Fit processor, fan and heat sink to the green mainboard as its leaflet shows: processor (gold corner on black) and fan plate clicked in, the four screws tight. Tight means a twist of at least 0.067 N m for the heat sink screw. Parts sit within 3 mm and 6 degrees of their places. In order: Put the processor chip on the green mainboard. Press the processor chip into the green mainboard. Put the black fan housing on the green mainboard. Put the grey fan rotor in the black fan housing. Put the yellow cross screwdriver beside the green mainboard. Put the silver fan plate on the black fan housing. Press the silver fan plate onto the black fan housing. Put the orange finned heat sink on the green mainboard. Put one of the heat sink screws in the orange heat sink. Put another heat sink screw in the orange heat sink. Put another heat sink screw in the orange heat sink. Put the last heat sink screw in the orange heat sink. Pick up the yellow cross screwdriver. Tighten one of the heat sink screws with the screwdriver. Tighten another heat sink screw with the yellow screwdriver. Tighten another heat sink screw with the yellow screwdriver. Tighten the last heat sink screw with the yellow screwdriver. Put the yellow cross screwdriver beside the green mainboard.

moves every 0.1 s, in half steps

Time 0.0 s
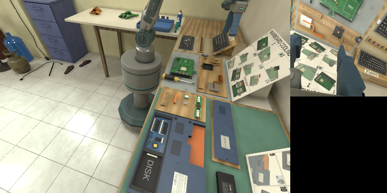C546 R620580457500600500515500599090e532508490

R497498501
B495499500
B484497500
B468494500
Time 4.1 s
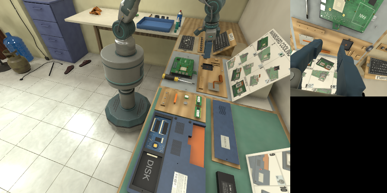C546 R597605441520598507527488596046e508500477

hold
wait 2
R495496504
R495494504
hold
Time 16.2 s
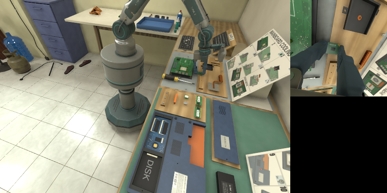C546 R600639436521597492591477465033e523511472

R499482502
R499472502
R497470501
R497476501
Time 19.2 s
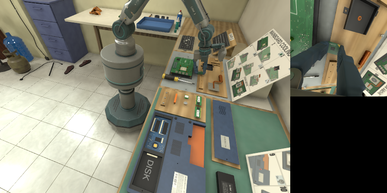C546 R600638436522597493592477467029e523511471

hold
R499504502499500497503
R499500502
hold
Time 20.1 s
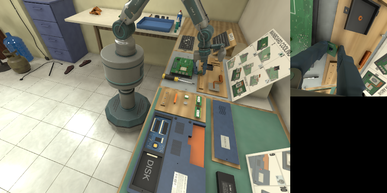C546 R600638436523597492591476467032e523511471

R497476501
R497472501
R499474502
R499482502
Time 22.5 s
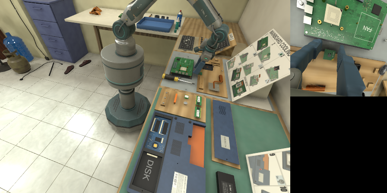C546 R590635445484597519535487593047e530518467

hold
hold
hold
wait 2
R498504499499498497493
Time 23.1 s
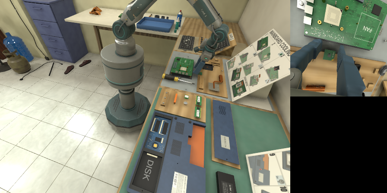C546 R590635445484597519535488593047e530518468

R497512498499496497500
R497516498499496497500
R497514501
R497508501
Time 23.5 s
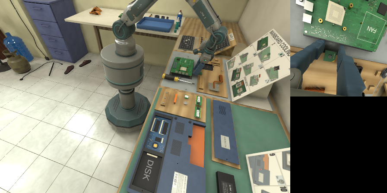C546 R590638444485597518533487594040e531519467

R497504501
hold
hold
R499498502
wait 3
R499498502498498499500
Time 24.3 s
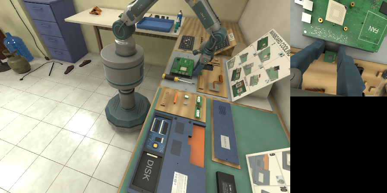C546 R590639444485597518533487594040e531519467

hold
hold
hold
R497498501500500500491
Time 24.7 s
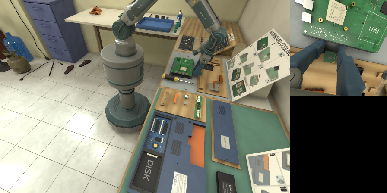C546 R590639444485597517532488594040e531519467

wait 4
R498496503500500500497
R498496503500500500497
R499496502500500500497
R499498502500500500497
R499498502500500500497
R499498502500500500497
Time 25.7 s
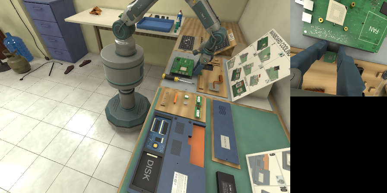C546 R590639444485597518532488594033e531519467

R499492502500500500497
R499486502500500500497
R499476502500500500497
R496470502
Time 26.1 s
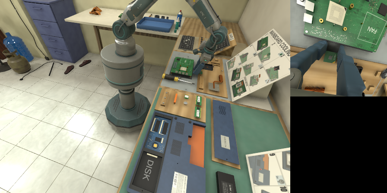C546 R590637444485597518532488594033e530518467

R496474502
hold
R499496502
hold
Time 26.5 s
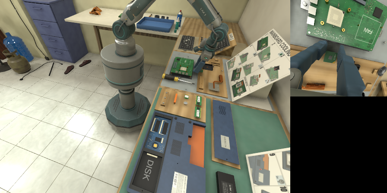C546 R590634444485597518532488594033e529517468

hold
hold
R499496502498500499497
R499496502498500499497
hold
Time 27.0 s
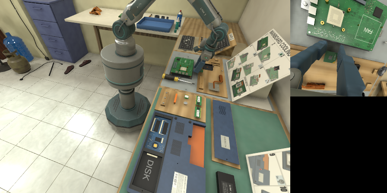C546 R590634444485597517532488594033e529517468

R499498502500500500497
hold
hold
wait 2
R510488511499486497500
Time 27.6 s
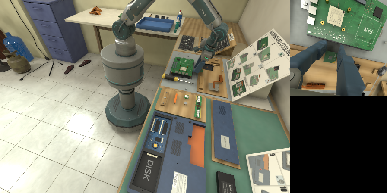C546 R590634444485597517531488594033e529517468

R527480521499468495500
R552480538499444495497
R568488550499430495500
R581494559499422495500
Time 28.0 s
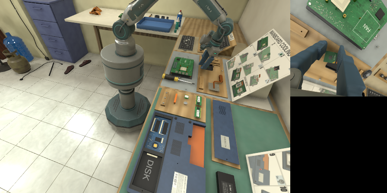C546 R601631452483598511492488599033e533519473

R588492563497420493500
R589494566497420493500
R589494566497422493500
R587494562497424493500
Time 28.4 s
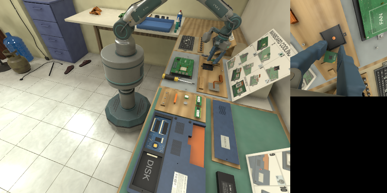C546 R619630464484599500441491580033e543526481

R582496557497426493500
R569500549497430498500
R552506538497434501500
R530516523497448505500
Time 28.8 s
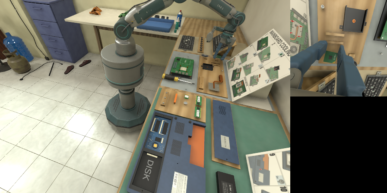C546 R632631473487599491410492543033e551535489

R513522510499462506500
R503516502500480504497
hold
hold
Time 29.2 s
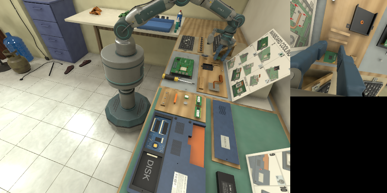C546 R633634474485598488406489532033e553539490

hold
R498498499
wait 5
R497498498
hold
hold
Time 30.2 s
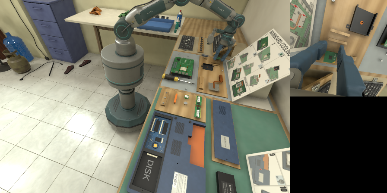C546 R633634474485598489406489532033e553539490

hold
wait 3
R497504501
R496512502
R496514502503498499500
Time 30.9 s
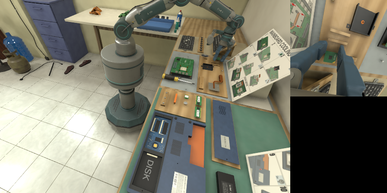C546 R633636474485598489406490532033e554539490

R497510501
R497504501500500500497
R497502501
R497498501500500500500
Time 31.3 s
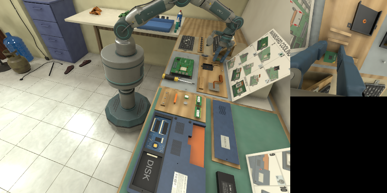C546 R633637474485598489406489531033e554540490

hold
hold
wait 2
R497498501500500500510
R497498501500500500505
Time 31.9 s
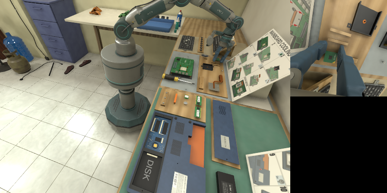C546 R633637474485598489406489531034e554540490

hold
hold
hold
hold
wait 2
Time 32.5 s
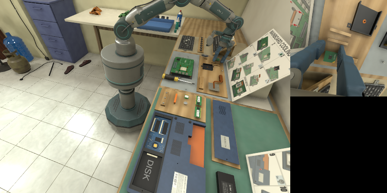C546 R633637474485598489406489531038e554540490

R501480505501522494500
R504464512503548488500
R510460518506578483500
R515472521509598482507
